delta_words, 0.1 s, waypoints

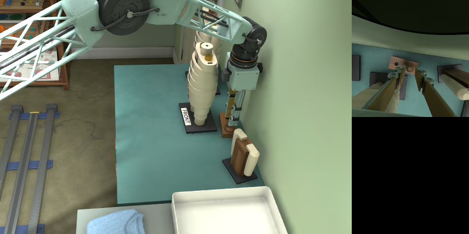R 266 924 1061, 1 100 1, 14 0 -99, 35. Base. Camera 1010, 4 66 75, 100 -7 0

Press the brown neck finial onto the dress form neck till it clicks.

R down 27 tipaway 0 B500500500
